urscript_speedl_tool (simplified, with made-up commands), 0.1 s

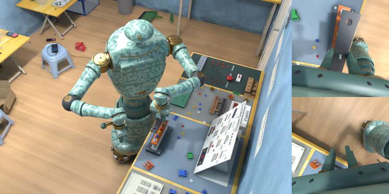R -136 1361 952, 0 100 0, -38 0 92, 27. L 91 1305 1049, 0 100 1, -91 0 41, 35. Base. Camera 1479, 1 73 68, 100 -1 0

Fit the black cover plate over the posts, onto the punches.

right: speedl(in_tool([0.000, 0.000, 0.000, 0.00, 0.00, 0.00]), a=5)
right: rq_move(192)
left: speedl(in_tool([0.020, 0.057, 0.035, 0.00, 0.00, 0.00]), a=5)
left: rq_move(254)
set_base([0.000, 0.000, 0.00])
